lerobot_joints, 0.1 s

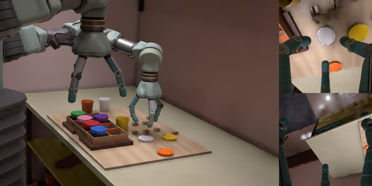R joints 112 4 -87 84 -109 119 131, 449 57 311, 0 0 -100, 0 100 0, 142, tips 0 -82 147, 71 41 147, -71 41 147. L joints 112 83 -122 93 -117 95 48, 392 567 87, 0 0 -100, 38 92 0, 65, tips 0 40 146, 35 -20 146, -35 -21 146. Torso joints 360. Base. Camera 1019 -913 598, -40 88 -25, 90 42 6
{"right_j1.pos": 112.4, "right_j2.pos": 4.3, "right_j3.pos": -86.6, "right_j4.pos": 84.2, "right_j5.pos": -108.7, "right_j6.pos": 119.5, "right_j7.pos": 131.4, "right_grip.pos": 100, "right_thumb_x.pos": 0.0, "right_thumb_y.pos": -81.8, "right_thumb_z.pos": 146.7, "right_index_x.pos": 70.7, "right_index_y.pos": 40.8, "right_index_z.pos": 146.7, "right_middle_x.pos": -70.7, "right_middle_y.pos": 40.8, "right_middle_z.pos": 146.7, "left_j1.pos": 111.7, "left_j2.pos": 82.9, "left_j3.pos": -121.8, "left_j4.pos": 92.7, "left_j5.pos": -116.7, "left_j6.pos": 94.8, "left_j7.pos": 47.8, "left_grip.pos": 46, "left_thumb_x.pos": 0.0, "left_thumb_y.pos": 40.5, "left_thumb_z.pos": 146.1, "left_index_x.pos": 35.3, "left_index_y.pos": -20.3, "left_index_z.pos": 146.4, "left_middle_x.pos": -35.5, "left_middle_y.pos": -20.6, "left_middle_z.pos": 146.4, "t1.pos": 359.7, "forward.pos": 0.0, "left.pos": 0.0, "turn_left.pos": 0.0}

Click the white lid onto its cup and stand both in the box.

{"right_j1.pos": 112.4, "right_j2.pos": 4.3, "right_j3.pos": -86.7, "right_j4.pos": 84.2, "right_j5.pos": -108.7, "right_j6.pos": 119.5, "right_j7.pos": 131.4, "right_grip.pos": 100, "right_thumb_x.pos": 0.0, "right_thumb_y.pos": -81.8, "right_thumb_z.pos": 146.7, "right_index_x.pos": 70.7, "right_index_y.pos": 40.8, "right_index_z.pos": 146.8, "right_middle_x.pos": -70.7, "right_middle_y.pos": 40.8, "right_middle_z.pos": 146.8, "left_j1.pos": 108.3, "left_j2.pos": 82.2, "left_j3.pos": -122.3, "left_j4.pos": 91.9, "left_j5.pos": -114.8, "left_j6.pos": 89.8, "left_j7.pos": 49.7, "left_grip.pos": 46, "left_thumb_x.pos": 0.0, "left_thumb_y.pos": 39.9, "left_thumb_z.pos": 146.1, "left_index_x.pos": 35.3, "left_index_y.pos": -19.6, "left_index_z.pos": 146.5, "left_middle_x.pos": -35.7, "left_middle_y.pos": -20.9, "left_middle_z.pos": 146.4, "t1.pos": 359.7, "forward.pos": 0.1, "left.pos": 0.0, "turn_left.pos": 0.0}
